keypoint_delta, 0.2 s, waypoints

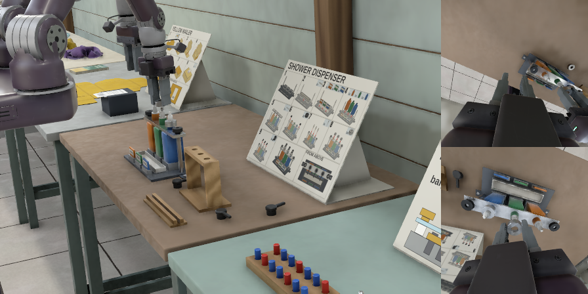R -198 431 1987, 3 100 1, -76 1 65, 31. L -281 363 2166, 0 100 0, 65 0 -76, 28. Base. Camera 615, -2 28 96, 100 7 0

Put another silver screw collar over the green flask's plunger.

R502518501473501519521500478 B500500500
